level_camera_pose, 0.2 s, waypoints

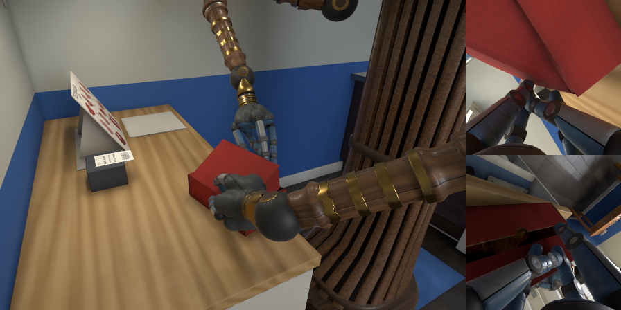R 88 408 743, 19 71 -68, 19 -71 -68, 0, tips 0 28 160, 32 5 190, 0 34 189, -21 5 186. L -12 436 609, -33 45 83, 47 84 -27, 0, tips 0 -28 160, 18 -18 185, -1 -36 190, -32 -3 190. Base. Camera 1382, 1 46 89, 100 -1 0
R522602436519571432519429432000t500500500i500500500m500500500r500500500 L497609402467545583547584473000t500500500i500500500m500500500r500500500 B500500500

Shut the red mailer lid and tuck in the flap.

R520607435520571432518429432000t500500499m500498499r485501504 L498611403469547583547583471000t500499499i517536503m500503500
